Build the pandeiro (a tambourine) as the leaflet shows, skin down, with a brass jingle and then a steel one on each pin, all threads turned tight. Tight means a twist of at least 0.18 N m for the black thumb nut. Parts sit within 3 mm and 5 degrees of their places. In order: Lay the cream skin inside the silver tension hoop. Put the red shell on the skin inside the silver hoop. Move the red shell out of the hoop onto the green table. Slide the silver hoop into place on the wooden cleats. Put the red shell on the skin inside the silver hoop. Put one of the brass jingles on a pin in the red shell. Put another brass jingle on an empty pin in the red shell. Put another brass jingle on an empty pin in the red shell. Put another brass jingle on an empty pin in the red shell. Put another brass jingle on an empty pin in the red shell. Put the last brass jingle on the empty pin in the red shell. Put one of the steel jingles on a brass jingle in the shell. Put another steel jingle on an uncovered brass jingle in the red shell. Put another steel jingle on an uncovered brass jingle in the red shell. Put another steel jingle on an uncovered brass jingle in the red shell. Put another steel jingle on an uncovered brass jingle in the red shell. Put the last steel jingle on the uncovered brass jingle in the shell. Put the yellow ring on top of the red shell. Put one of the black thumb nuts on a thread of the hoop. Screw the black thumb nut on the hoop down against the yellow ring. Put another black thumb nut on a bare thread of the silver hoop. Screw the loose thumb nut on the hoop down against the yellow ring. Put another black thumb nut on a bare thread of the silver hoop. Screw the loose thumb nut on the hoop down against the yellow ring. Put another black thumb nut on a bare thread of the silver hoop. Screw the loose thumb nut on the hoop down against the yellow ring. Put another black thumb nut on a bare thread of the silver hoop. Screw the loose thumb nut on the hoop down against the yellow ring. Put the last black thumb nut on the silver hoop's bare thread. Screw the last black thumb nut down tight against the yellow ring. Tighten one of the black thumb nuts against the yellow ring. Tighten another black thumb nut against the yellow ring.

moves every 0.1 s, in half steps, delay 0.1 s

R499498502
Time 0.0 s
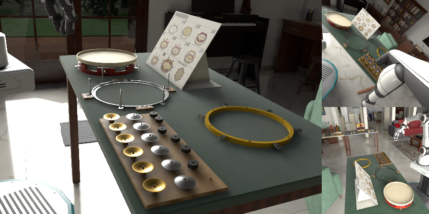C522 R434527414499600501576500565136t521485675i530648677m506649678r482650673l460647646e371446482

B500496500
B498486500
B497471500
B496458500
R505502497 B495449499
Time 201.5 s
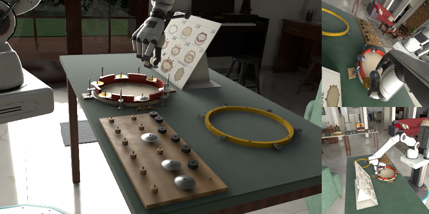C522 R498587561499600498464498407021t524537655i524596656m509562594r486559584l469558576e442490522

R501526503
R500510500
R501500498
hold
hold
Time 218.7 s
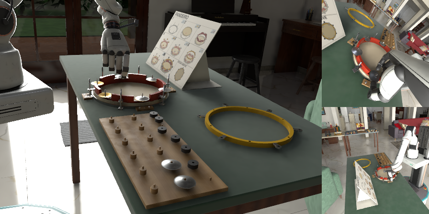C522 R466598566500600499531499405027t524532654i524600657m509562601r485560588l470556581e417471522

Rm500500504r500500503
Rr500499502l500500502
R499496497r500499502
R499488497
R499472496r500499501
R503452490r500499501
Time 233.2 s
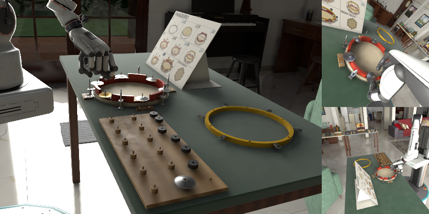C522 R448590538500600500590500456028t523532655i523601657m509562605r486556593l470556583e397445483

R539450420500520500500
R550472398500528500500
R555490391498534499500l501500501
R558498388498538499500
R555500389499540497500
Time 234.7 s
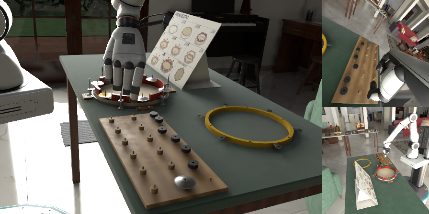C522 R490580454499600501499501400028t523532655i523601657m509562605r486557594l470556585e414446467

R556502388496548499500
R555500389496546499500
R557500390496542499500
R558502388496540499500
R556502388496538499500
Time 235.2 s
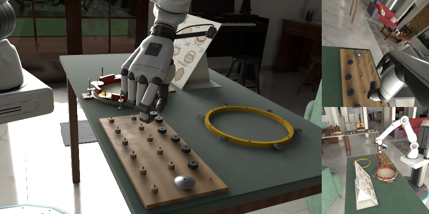C522 R506580424499600502457501410028t523532655i523601657m509562605r486557594l470556585e435454459

R555502389496534499500
R550516400496528499500
R541536414497522497500
R530550438497514497500
R515556465
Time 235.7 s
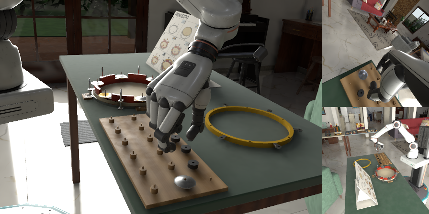C522 R519586397499600501434500425028t523532655i523601657m509562605r486557594l470556585e453469446

R506552487
R501544496
R500526500
hold
hold
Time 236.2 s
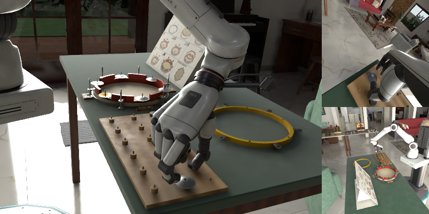C522 R521597393499600500433500425028t523532655i523601657m509562605r486557594l470556585e457474444

hold
hold
R497498501
R495498503
hold
hold
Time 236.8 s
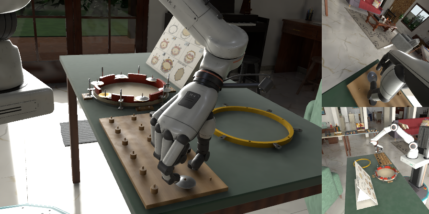C522 R520597394500600500434500425028t523532655i523601657m509562605r486557594l470556585e456474445

hold
R499504502
R499512502
R500518500
R498518499
R498514499
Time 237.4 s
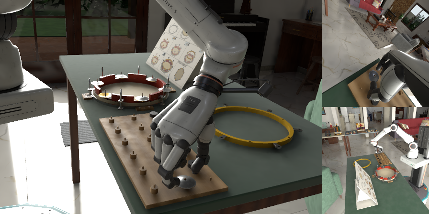C522 R521601394500600500434500425028t523532655i523601657m509562605r486557594l470556585e458476444

R497506501500500500500
R499502502
hold
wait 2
Rt501508500i501495500
hold
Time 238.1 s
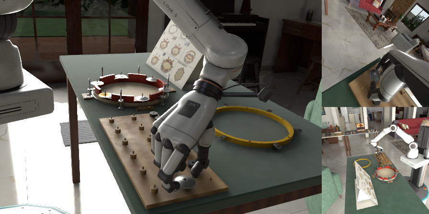C522 R521602394499600500434500425028t523532655i523601657m509562605r486557594l470556585e458476444

hold
Rt500498499i500499499
Rt499499499i500497498m500500498r500501498l500500498
Rt500500499m500500495r500500496l500500496
Ri500497499r500500496
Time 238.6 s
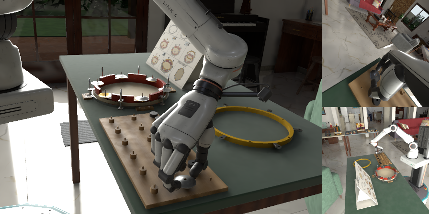C522 R521602394499600500433500425021t524537654i524597656m509562604r486557593l470556584e458476444

Rt500502500m500500495r500500496l501501496
Ri500497500m500500496r500500496l501501496
Rm500500496r500501496
Rm500501496l500501497
R497498501r499502498
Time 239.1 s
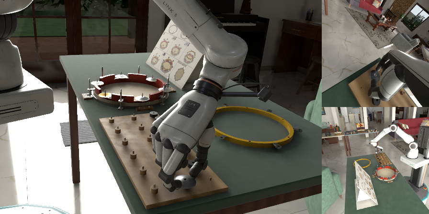C522 R521602394500600500433500425020t524538654i524596656m509562596r487557586l470557578e458476444

R497496501r499502498
R497484501t500502500
R497470501i500497499
R497450503
R495432509
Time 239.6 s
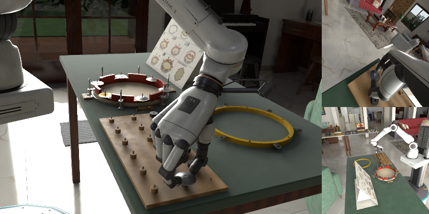C522 R520597394500600500434500425020t524538655i524595656m509563594r486559584l470558576e456473445

R485424529
R467430559
R455448584
R446476600499498502500
R442496606
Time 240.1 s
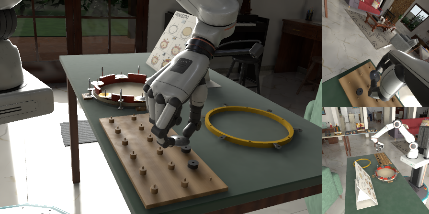C522 R513581408500600499434500425020t524538655i524595656m509563594r486559584l470558576e443460454

R441500607501498503500
R441500607
R441500609501498503500
R442500606
R442500606504498501500
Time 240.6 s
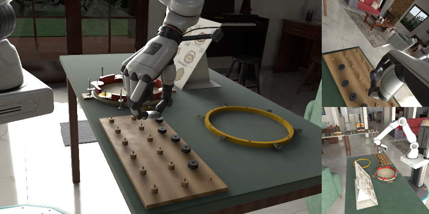C522 R498580438500600498436499423020t524538655i524595656m509563594r486559584l470558576e432453465

R442500606504498501500
R441500607503496503500
R441500609
R442500606
R444500606504498501500
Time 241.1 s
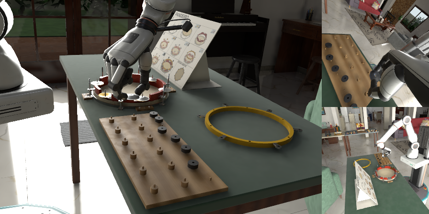C522 R482580467500600498437499422020t524538655i524595656m509563594r486559584l470558576e423449474

R444500606
R441500607504498501500
R443500604
R446506600503498503500
R454514588
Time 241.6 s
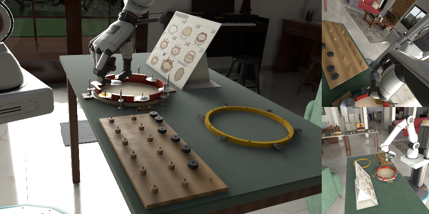C522 R467580496500600498439499421020t524538655i524595656m509563594r486559584l470558576e418449483

R463526572
R472540550504500501500
R485546529
R494538513
R497526503
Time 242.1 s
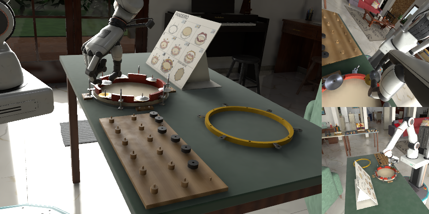C522 R459590511500600498439498420020t524538655i524595656m509563594r486559584l470558576e422453492

hold
Rt501503499
hold
hold
hold
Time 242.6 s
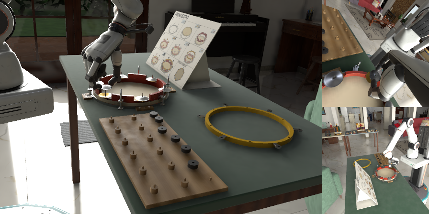C522 R459592511499600500440499420020t524538655i524595656m509563594r486559584l470558576e422454492

hold
R501500496
hold
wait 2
R500502500
R500506500
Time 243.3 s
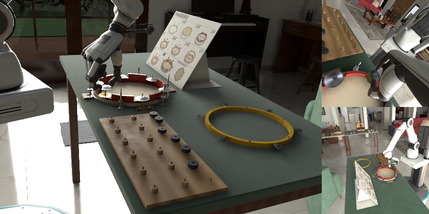C522 R459592511499600500440499420020t524538655i524595656m509563594r486559584l470558576e423454492

R499508497
R499510497
R499510497
R501508498
R499508497
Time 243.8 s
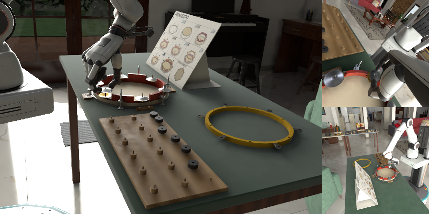C522 R459595511499600500439499420020t524538655i524595656m509563594r486559584l470558576e424455493

R499508497
R499508497
R500508500
R500508500
R500506500
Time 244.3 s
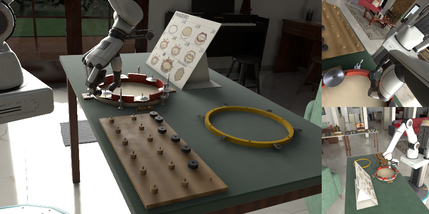C522 R459598511499600500440499420020t524538655i524595656m509563594r486559584l470558576e425456494

R499504497
hold
hold
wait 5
Ri500498500
Rt500501499i500499500
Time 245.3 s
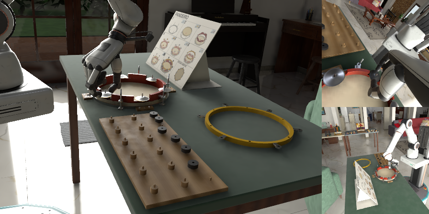C522 R459598511499600500440499420020t524538655i524595656m509563594r486559584l470558576e425456495

R501498498t500499500i500500499
Ri500501500
Rt500498500i500502500
Rt500497500i500503500
Rt499496500i499504500
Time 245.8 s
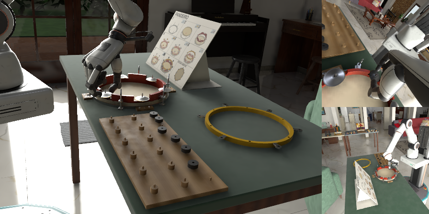C522 R459598511499600500440499420022t524537654i524597656m509563594r486559584l470558576e425456494

Rt499496500m500499505r500499503l500499502
Rm500499507r500499506
Ri500501500m500499508r500499506l500499502
Rm500500506r500499506l500500502
R498498499r500500503l500500502
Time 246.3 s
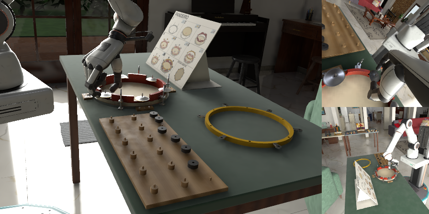C522 R459598511499600500440499420027t523532654i523600656m509562602r486558590l469557578e425456494

Rm500500502r500500503l500500502
R501486498m500500501l501500502
R501470498l501500502
R507450498500498500500l501500502
R518434497500496500500l500500502
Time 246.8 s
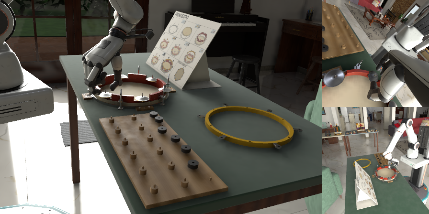C522 R459594511499600500440499420028t523532654i523601656m509562605r486557594l470557582e423454492

R547434498500490500500l500499502
R581448496498482499500
R604470495498474499500
R615490494498470499500l501500501
R619498493498466499500
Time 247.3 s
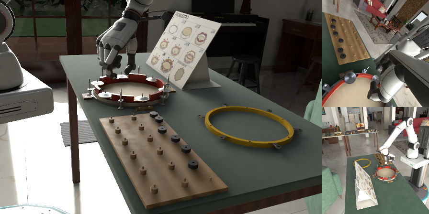C522 R478580510499600500453499411028t523532654i523601656m509562605r486557594l469556584e427455490

R619500493499464497500
R622500492499460496500
R619502493501460496500
R619500493501460496500
R618500493499460496500
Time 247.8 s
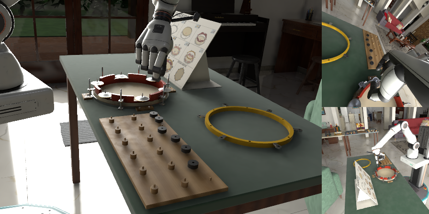C522 R511581508498600500487499401028t523532654i523601656m509562605r486557594l470556585e439464493

R619500493499460496500
R621500494501462496500
R619502493501466496500
R618506493501468496500
R600524494502474494500
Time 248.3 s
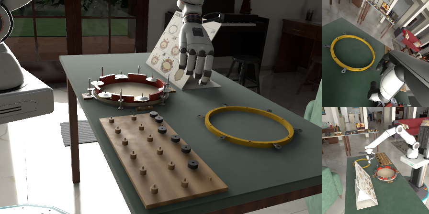C522 R544581507497600499521500402028t523532654i523601656m509562605r486557594l470556585e452475494

R581548496502480494500
R551564497499488496500
R526564498
R508554500
R500542500
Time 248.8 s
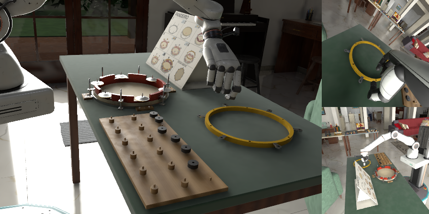C522 R560595505498600499533500406028t523532654i523601656m509562605r486557594l470556585e460487496

R498526499
hold
hold
hold
hold
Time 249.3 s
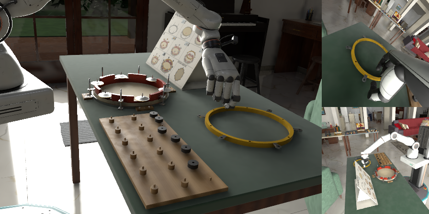C522 R560600506500600499533499406028t523532654i523601656m509562605r486557594l470556585e461488496

hold
R497498501
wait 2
Rt501502500
R498504499t501508500i500494500
R498508499t501507500i501490500
R496512499503500499500i501495500
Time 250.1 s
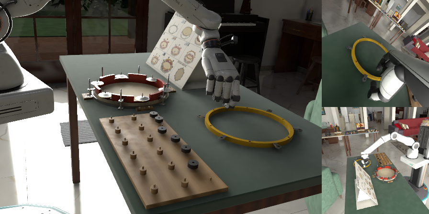C522 R560601506499600499533499406022t524536654i524598656m509562605r486557594l470556585e461489496

R497514497t500502500i500495500
R499516497i500498500
R498516499t500502500
R498512499t500499500i500500501
R498508499t500501499i500497499m500500499r500500499l500500499
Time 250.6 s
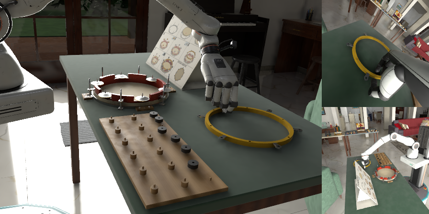C522 R560605506500600500533500406015t524540654i524592656m509562605r486557594l470556585e462490496

Rt500501500i500499500m500500501r500499500l500499500
Ri500498499m500501500r500500499l500500499
Rt500503500i500497500m500500497r500501496l500501497
Rt500501500i500500501m500500501r500500501l500500501
Rt500502500i500498500r500500502l500500501
